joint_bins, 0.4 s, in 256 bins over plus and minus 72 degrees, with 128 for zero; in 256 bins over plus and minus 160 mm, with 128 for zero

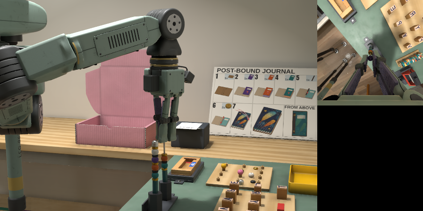R joints 65 107 -66 112 -64 104 -1, 626 -32 163, 0 0 -100, 82 -57 0, 12. Torso joints 567. Camera 898 -979 369, -28 95 -14, 96 29 0

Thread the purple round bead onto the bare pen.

129 125 124 132 124 125 129 17 128
